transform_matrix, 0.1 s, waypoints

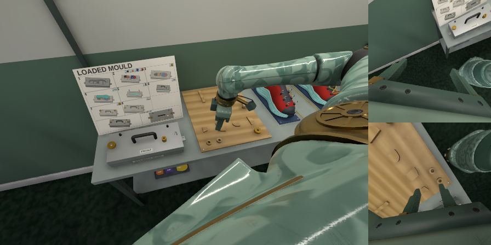R 323 -382 115, 0 0 -100, -66 75 0, 46. L 365 324 399, 53 -20 -83, -77 -53 -36, 110. Base. Head -37 52. Camera 108 -45 591, 49 -37 -79, -60 -80 0
right matrix: -0.749 -0.662 0.002 0.323 -0.662 0.749 0.001 -0.382 -0.002 0.000 -1.000 0.115; gripper: 0.046
left matrix: 0.366 -0.768 0.526 0.365 -0.823 -0.531 -0.203 0.324 0.435 -0.358 -0.826 0.399; gripper: 0.110
base: 0.000 0.000 0.000
head: -0.642 0.907

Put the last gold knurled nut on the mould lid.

right matrix: -0.617 -0.787 -0.001 0.268 -0.787 0.617 -0.004 -0.486 0.004 -0.002 -1.000 0.115
left matrix: 0.366 -0.767 0.527 0.364 -0.823 -0.531 -0.202 0.324 0.435 -0.360 -0.825 0.399
head: -0.630 0.900
